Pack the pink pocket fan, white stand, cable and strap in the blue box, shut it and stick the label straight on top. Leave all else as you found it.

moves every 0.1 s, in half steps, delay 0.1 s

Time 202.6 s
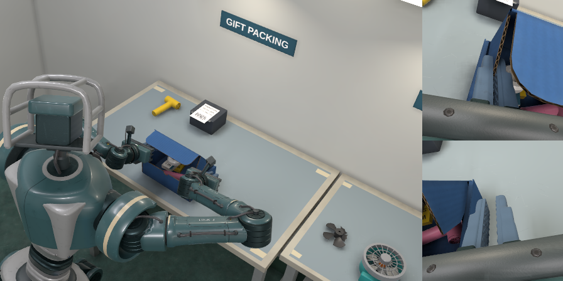C540 R530793551537553576591497459010e548740449 L473798588553534578584493446002e384766590

R511480543479468502500
R499482546477468501500
R488484551476468500500
R481484553477468501500
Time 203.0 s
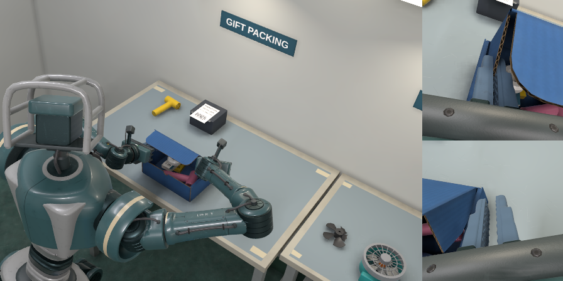C540 R531789560519566573598492482010e546730454 L473798588553534578584493446002e384766590

R474486553477468501500
R473490552477468501500e481472560
R471494551477466501500e483490562
R468500548477466501490e483504564
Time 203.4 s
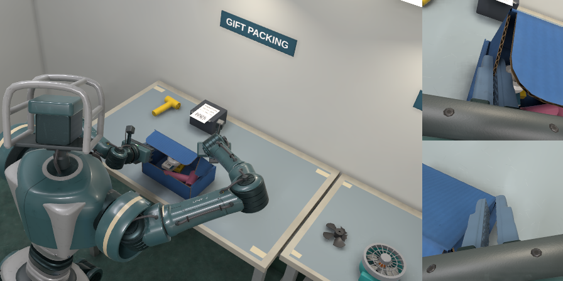C540 R525786571502577564599492506010e542723467 L473798588553534578584493446002e384766590

R464502546478468499500
R464506546478468499500
R463512545478466499500
R462516542477466501500
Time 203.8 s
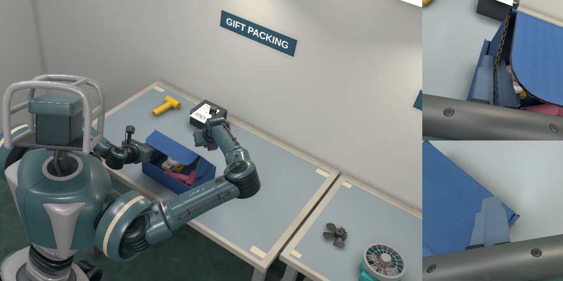C540 R519787580491585552596494527000e539725477 L473798588553534578584493446002e384766590

R461518541478466499500
R462520539480468500500
R461526534481470499500
R464528523484474498500e454520560
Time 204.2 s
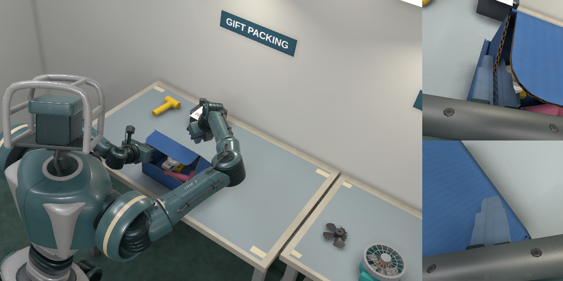C540 R510791589479593532585501552000e529733497 L473798588553534578584493446002e384766590

R468530504491482499500e477512528
R476530485e504504498
R487526481501500498500
R493514490 L500510500496500502522
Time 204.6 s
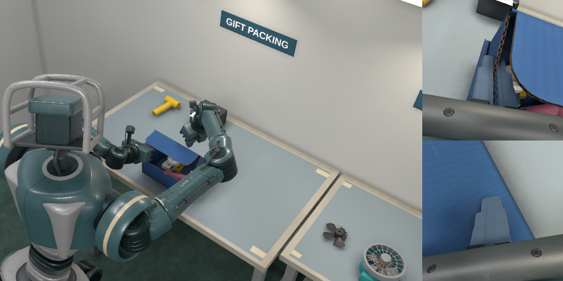C540 R504797588478594526581502559000e527734500 L473798588553534578584493446002e384766590

R495506496501500498500 L499510502
L498508503
hold
hold
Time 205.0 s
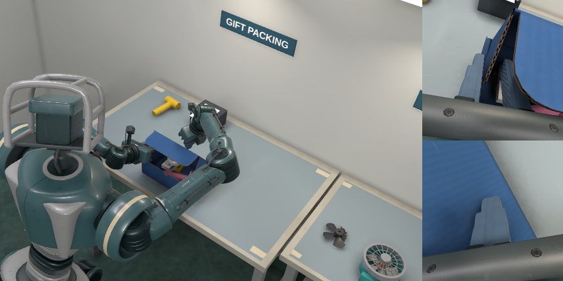C540 R504797587479594527581501559000e528734499 L473799588553536577584493446024e383766590

R498504499
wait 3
L497498500
L494498501
L489494492
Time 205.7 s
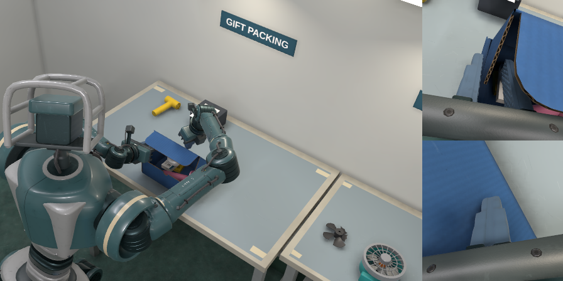C540 R504797587479594527581501559000e528734499 L472799588553536577584493446024e383766590

L483490483500498500486
L469484471
L457482467500500500500
L456482483499502502500e470486503
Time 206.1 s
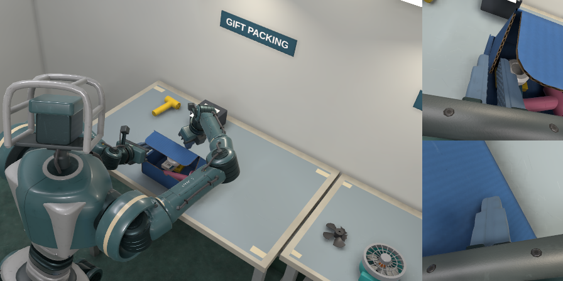C540 R504797587479594527581501559000e528734499 L467796584552536577584493446010e382766590

L464482506498502503500
L479476536493506510500
L490468555488510516500
L502462548487510518500
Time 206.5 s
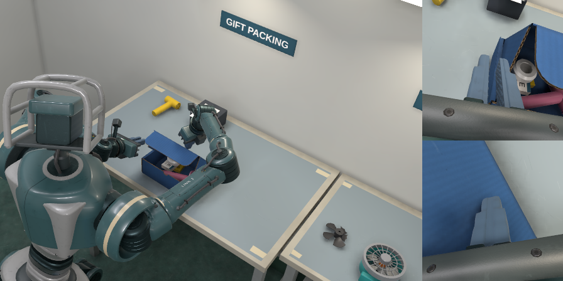C540 R504797587479594527581501559000e528734499 L461792587553541574582495444010e373762591

L512460528485512517500
L522452496485516517500e505446504
L529446469484518518490
L539448439485518517500
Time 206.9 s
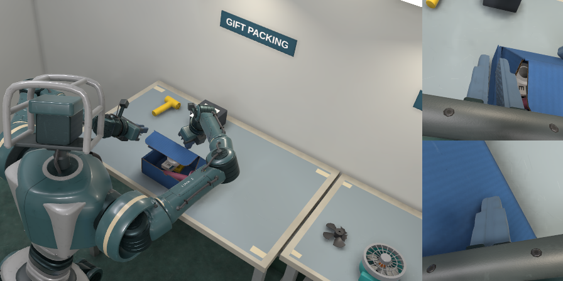C540 R504797587479594527581501559000e528734499 L465780590554557562576500434010e369748592

L545456421487518515500
L550470413489516512500
L553486413491514509500e590476496
L553502417494512505500
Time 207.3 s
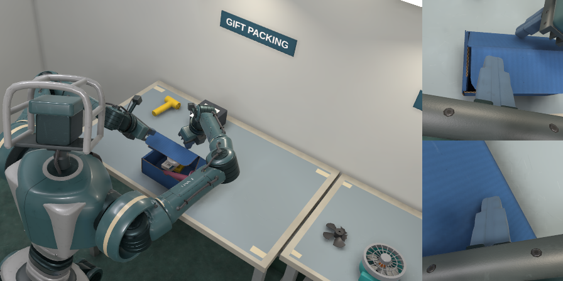C540 R504797587479594527581501559000e528734499 L474774575555566552568501427000e381742592

L552510421495512504500
L543520437496510502500
L534528456499506502500
L521528478499504502500
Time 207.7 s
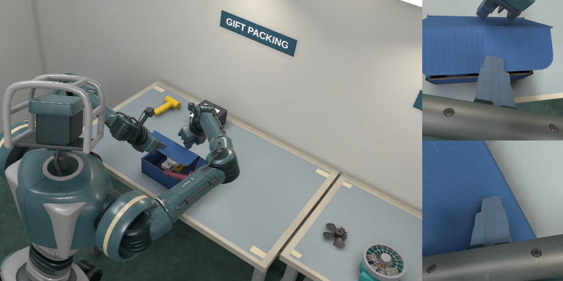C540 R504797587479594527581501559000e528734499 L484777558556569545562500422000e401742589

L510520493
L503510500
L500504500
hold
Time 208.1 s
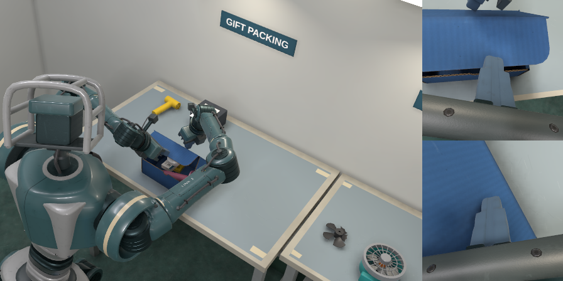C540 R504797587479594527581501559000e528734499 L486780557557570544561500421000e403744588

hold
R498504499499500502500 L502500501
R500504497496500502500 L502502501
R498504496495500504500 L503510502500502500500
R498504496495502504500 L503522502
R497506493500502500500 L503544502e499518502
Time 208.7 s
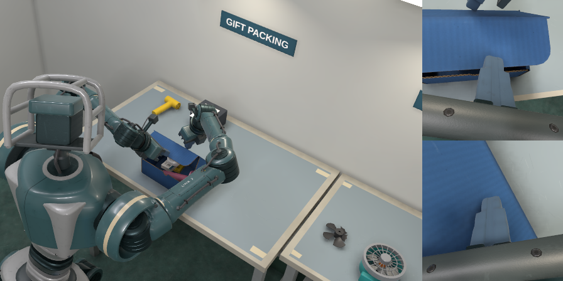C540 R503797587477594525581504559000e527735499 L486782558557569544561500421000e403745588

R496508492506500495500 L503560502
R496508492 L505556506
R496508495 L509542511
R496508495 L509530511
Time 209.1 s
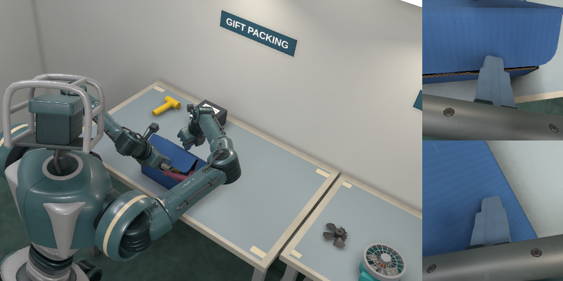C540 R503798586479594528581500558000e529734498 L487791558557569544561500420000e403750588

R496510495 L507526510
R496510495 L506526509
R495510494 L506526509
R496512492 L505526506
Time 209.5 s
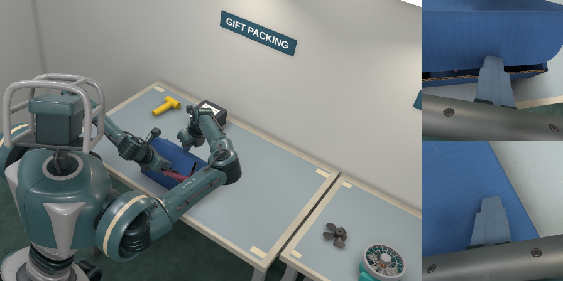C540 R502799585479594528581500558000e529734497 L488797560557569544561500420000e402753588

R496514492 L503526502e500510500
R496514492 L500524500e500508500
R495514494 L498522499e501508498
R495516494 L498518499
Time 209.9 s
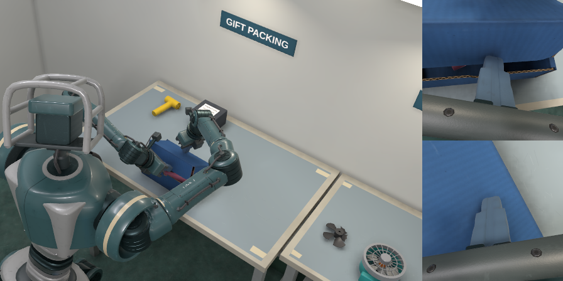C540 R502800584479594529581500558000e530735497 L488803560557570543560500420000e402756588

R495518494 L498512499
R495518494 L491504491
R496518495 L483494483
R495524494 L472482475
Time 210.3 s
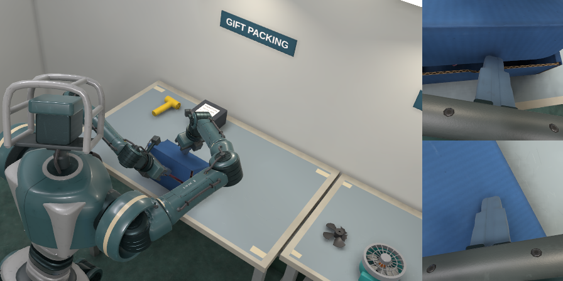C540 R501802584479594529581500558000e530735497 L487805559557570543560500420000e402758588

R496528492 L463474476498500499530
R496526495 L465474497495496494500
R498524496 L474478523489490485500e448496514
R498524499e496504505 L484486545484486478500
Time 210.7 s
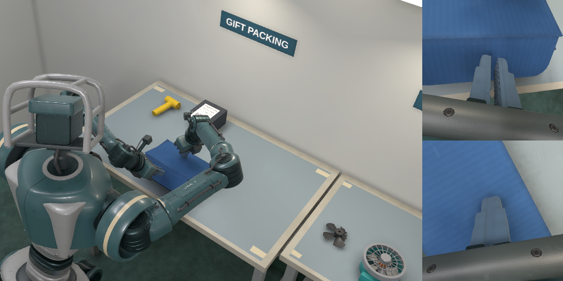C540 R500806583479594528581500559000e530737497 L480800557559569543562496422016e396757590

R498522499 L491490557479486475500
R500518500 L495496565477484474500
R500518500 L498498570478484472500
R500518500 L504500572478484472500
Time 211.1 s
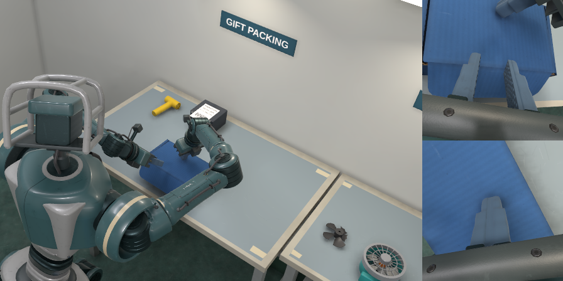C540 R500807582479594528581500558000e530737497 L478798569566564540568473432030e379760591

L511498574477484471500e446516493
L517500576477482471500e457512494
L523500578478482472500
L529500583478484472500
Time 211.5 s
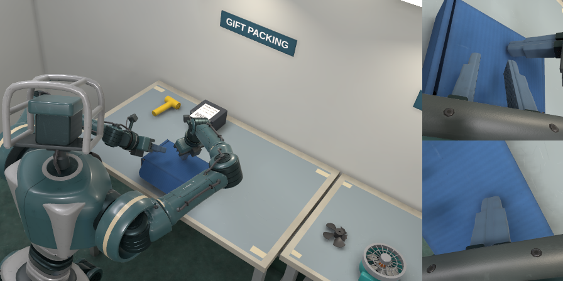C540 R500807582479594528581500558000e530736497 L480798584574556539567448447030e369763590

L535500585479484470500
L540500585479484470500e508522496
L541500584478484472500
L539500583478484472500
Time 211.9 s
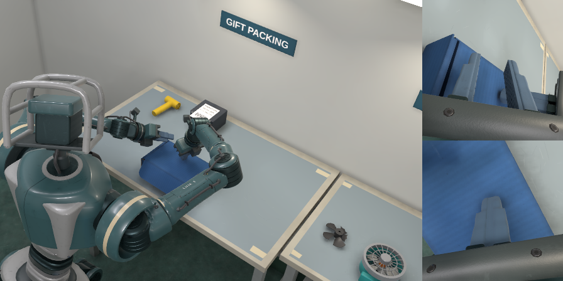C540 R500807582479594528581500559000e530737497 L487798600579547540560430462030e369767589

L537502579479482470500
L532504572479482470500
R500518500 L528504567479484470500e528536488
L523506561479484470500e525538486
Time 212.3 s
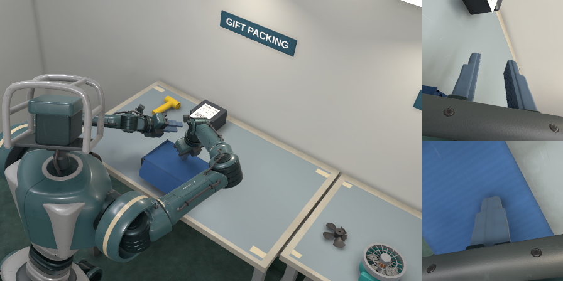C540 R500807582479594528581501559000e530737497 L495799618583535544546413483030e375776587

L517506554479482470500e526544482
L513510551479482470500
L511512550481482472500
L519516553481484472500
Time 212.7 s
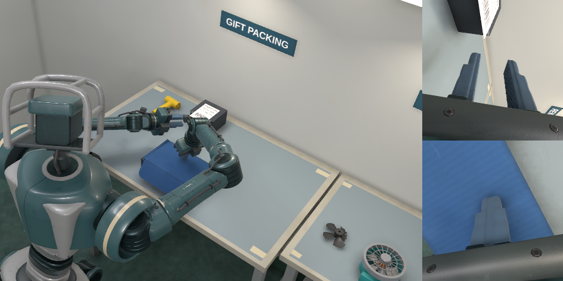C540 R500807582479594528581500559000e530737497 L498800628584525549529404500030e379783584

L526520553483486473500
L527520542488490482500
L523516526495494494500
L515506513
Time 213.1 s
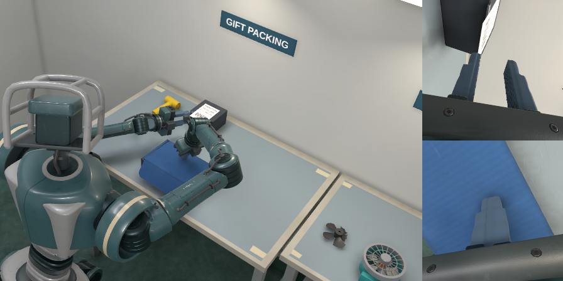C540 R500807582479594528581501559000e530737497 L503804638582517554511402514030e389792577

hold
L502502501
hold
L500502500
L492496494
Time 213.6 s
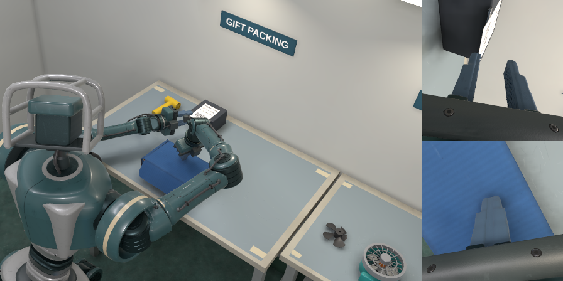C540 R500807582479594528581500559000e530737497 L505804639582517555510402514030e392792577

L482486487503502502470
L473466473507504507500
L469446458512508514500e439464530
R500516500 L472430450519512518500e440442538
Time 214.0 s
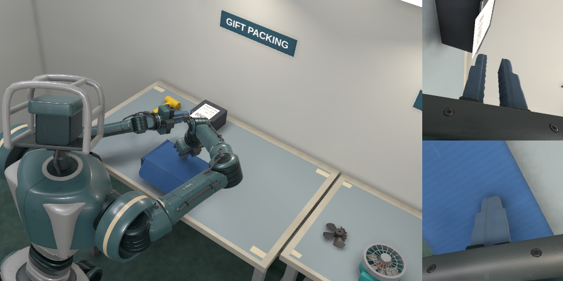C540 R500807582479594528581500559000e530737497 L500799635582517554514402510012e386791578

R500514500 L479424450522514524500
R500508500 L486422448524514525500
R500504500 L489422443523516526500
R500498500 L491422434523516526500e480420528
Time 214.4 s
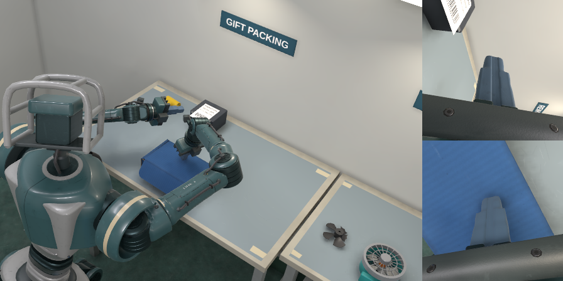C540 R500807582479594528581501559000e530737497 L496782624584522550530405492000e376778586

R502492501 L493424428526516526500e489424522
R503488502 L495428422527514524500e498432516
R502486504 L495430418525514523500
R502486504 L496434413522514524500
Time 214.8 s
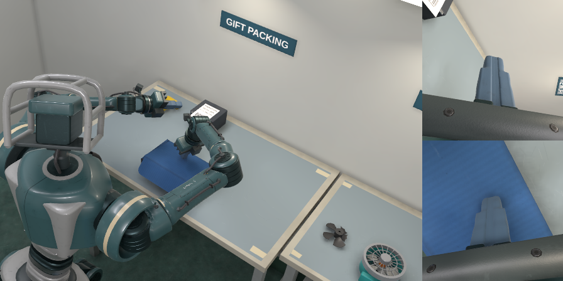C540 R500805583479594528581501559000e530736497 L494766609584529545544415471000e373762591

R504486505 L498436410524514525500
R504486505 L498440407525514523500
R504486505e498498503 L496448406525514523500e530438502
R504486505e497492500 L492460408525514523500e533438499
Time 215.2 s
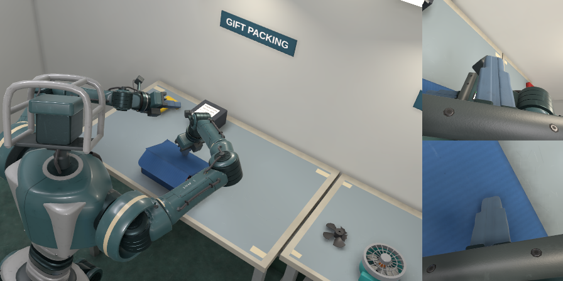C540 R501802584479594528581501558000e530735497 L493753590583535543554431452000e378750592

R504488505 L490474411527514524500e531446498
R505490506 L486494416527516524500e531458495
R505492506 L483514421527514524500e532464493
R502492504 L477534426525514523500
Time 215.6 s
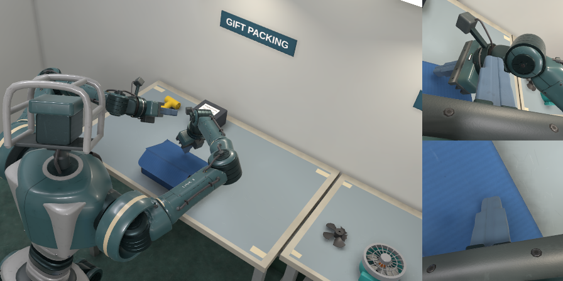C540 R502800585479594528581501558000e529734497 L490749569581542542558455432000e386737591

R500494503 L473554431525514523500
L471574442526514522500
L469588448526514522500e530512497
L470596453525512520500e535516496
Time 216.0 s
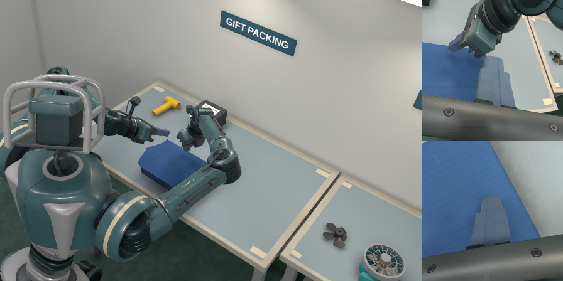C540 R502799585479594528581501558000e529734498 L484764556578547542556479420000e392737590

L474594461523510519500e542522493
L481588472520510517500e536530494
L489574485515508513500e526526494
R500502500 L498552496509506509500e511518498
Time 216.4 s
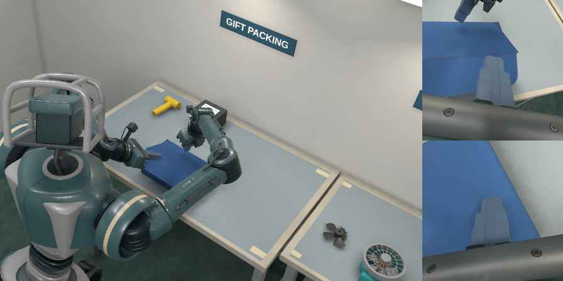C540 R502799585479594528581501558000e529733498 L480780549576549543552496414000e398741589

L503528502e504512498
Le501504498
hold
L502500501
